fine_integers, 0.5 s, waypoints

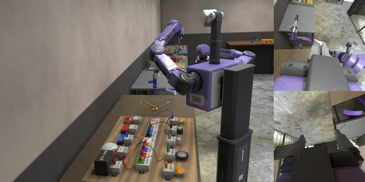R 425 -409 284, 29 -49 -82, 87 50 0, 94. L 524 -226 548, 44 -76 -47, -86 -50 0, 12. Base. Camera -845 1318 749, 75 -60 -29, -63 -77 -4
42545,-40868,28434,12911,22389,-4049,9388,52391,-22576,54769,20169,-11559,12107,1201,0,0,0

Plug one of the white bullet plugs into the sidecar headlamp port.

42539,-40906,28439,12914,22388,-4045,9400,53515,-25793,46158,20173,-11564,12071,0,-1,0,0
